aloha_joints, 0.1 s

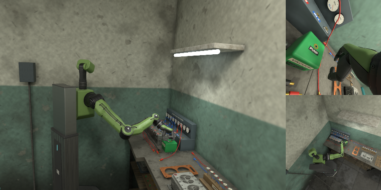R joints 18 50 88 -87 28, 472 -611 911, -27 -43 -86, 70 -70 13, 14, tips 17 26 106, 17 67 107, 6 43 74, -10 41 66. Torso joints 666. Base. Camera -709 -1416 1513, 71 68 -16, 70 -72 5
[0.314, 0.874, 1.528, -1.520, 0.493, 0.15, 0.017, 0.026, 0.106, 0.017, 0.067, 0.107, 0.006, 0.043, 0.074, -0.010, 0.041, 0.066, 0.666, 0.000, 0.000, 0.000]

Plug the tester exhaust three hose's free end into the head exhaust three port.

[0.286, 0.904, 1.474, -1.659, 0.694, 0.15, 0.017, 0.026, 0.106, 0.017, 0.068, 0.107, 0.006, 0.044, 0.074, -0.010, 0.041, 0.066, 0.666, 0.000, 0.000, 0.000]
